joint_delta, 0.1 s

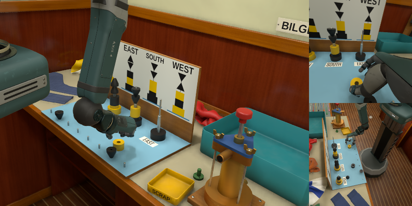R joints 9 77 122 -68 50, 489 -33 883, 42 40 -82, 69 -73 0, 29, tips 15 16 124, 15 77 125, 6 43 74. Torso joints 868. Camera -267 -483 1400, 83 37 -41, 43 -90 6

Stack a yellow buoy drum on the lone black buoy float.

R498514487499501501t500499500i500500500m500500500
